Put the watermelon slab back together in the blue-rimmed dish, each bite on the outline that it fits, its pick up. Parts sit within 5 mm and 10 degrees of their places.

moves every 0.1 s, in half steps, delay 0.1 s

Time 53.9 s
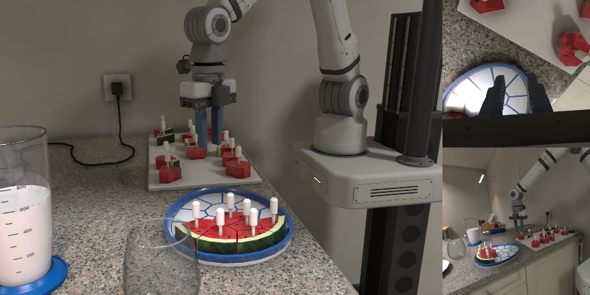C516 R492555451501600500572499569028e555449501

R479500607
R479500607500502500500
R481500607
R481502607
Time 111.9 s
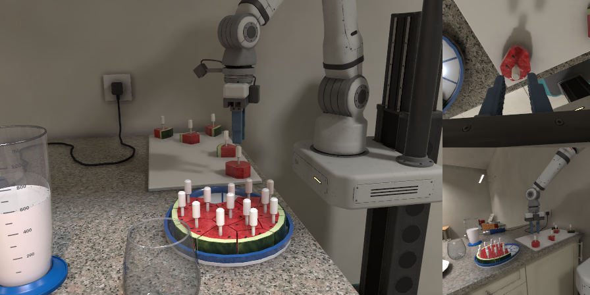C516 R509559465500600500521500598028e567443511

R500538500
R500538500500500500481
R500528500
R500514500
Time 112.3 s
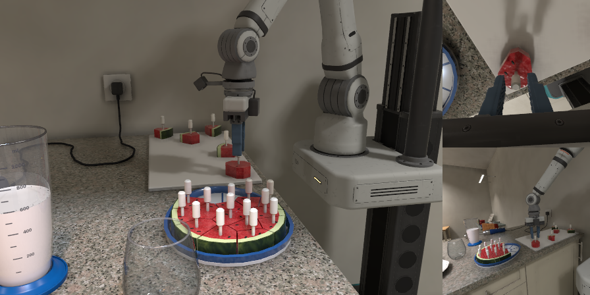C516 R509566465501600500521499598022e563445507

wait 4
R500500500500500500497
hold
hold
R500482498
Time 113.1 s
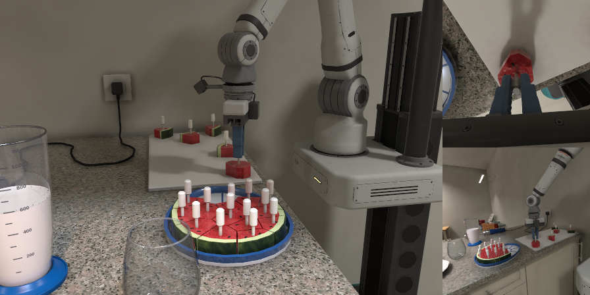C516 R509567465501600500521499598011e563445507

R500462496500498500500
R499442488500486500500
R495436478500474500500
R492444467500466500500
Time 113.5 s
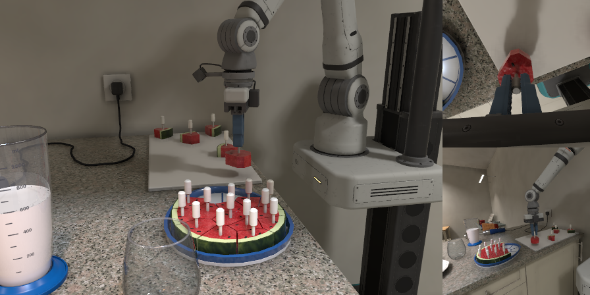C516 R508556463501600500512500599011e567443510

R491458461500462500500
R490470455500462500500
R488476453500462500500
R488482451500462500500
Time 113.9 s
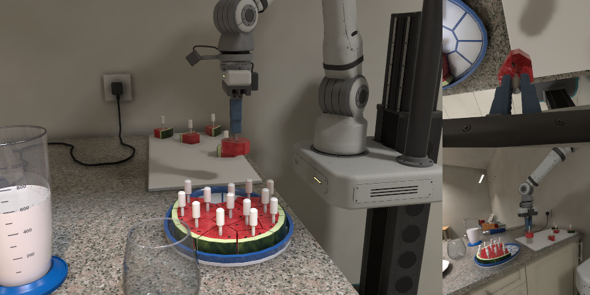C516 R506549454501600501484499599011e566444508

R488486449500462500500
R487492447500462500500
R487494447498460500500
R487496447498460500500
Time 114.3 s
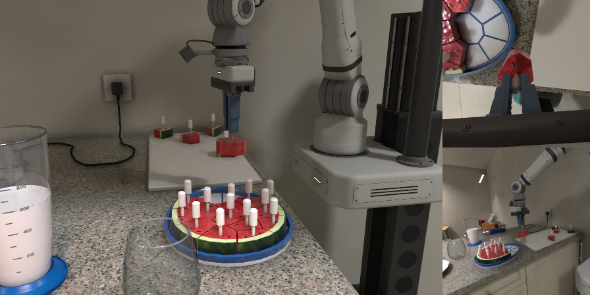C516 R504547444501600501461499592011e563446503

R489498447500462500500
R487502447500462502500
R487506447500462502500
R488510449500462500500
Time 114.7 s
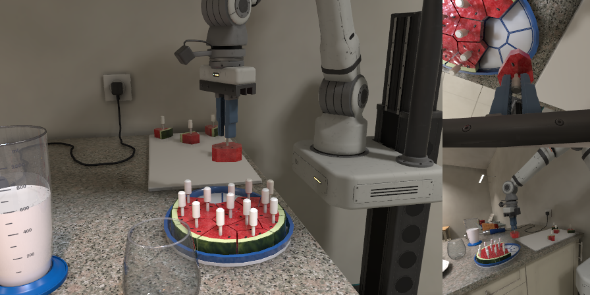C516 R501547432500600501434499575011e558450494

R488518451500462500500
R488532453498464500500
R491542459498468500500
R495544474500480500500
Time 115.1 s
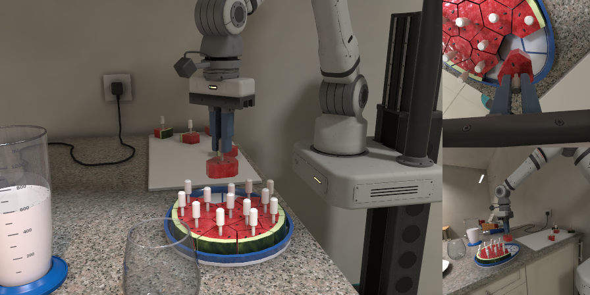C516 R498554422500600501416500555011e553455486

R497536488500492500500
R500520498
hold
hold
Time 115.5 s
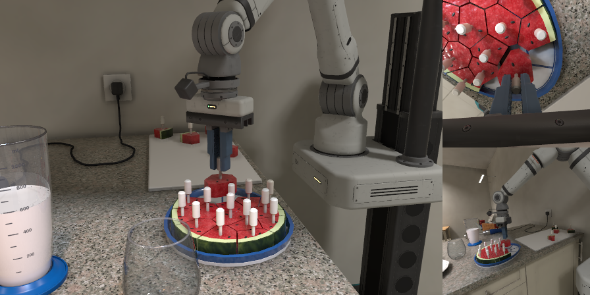C516 R498559421500600501415500552011e551456483

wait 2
R500506500
R500512500
R500524498
R502530498
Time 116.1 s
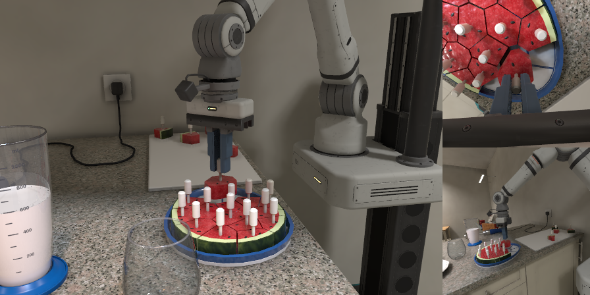C516 R498561421500600501415500552011e550457482

R501532496
R501524496
R500516498
R500510500
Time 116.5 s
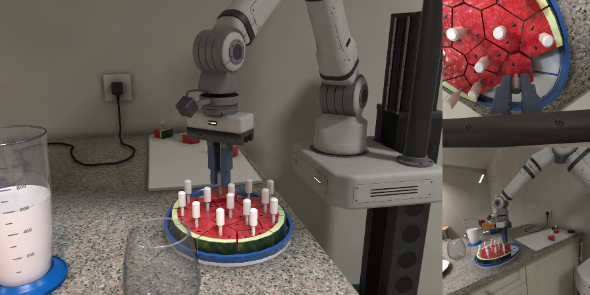C516 R498566420500600501415500552011e549459480

hold
R500502502500502500511
hold
R500502500500500500500
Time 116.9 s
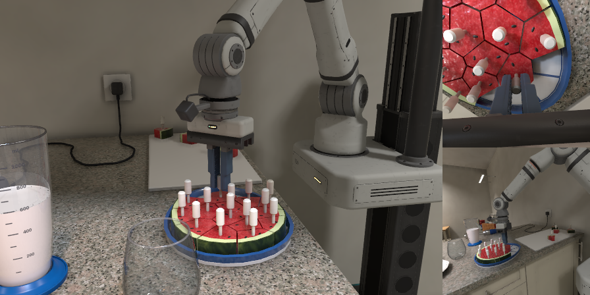C516 R498567420500600501415500553013e548459480

hold
hold
hold
R500468502
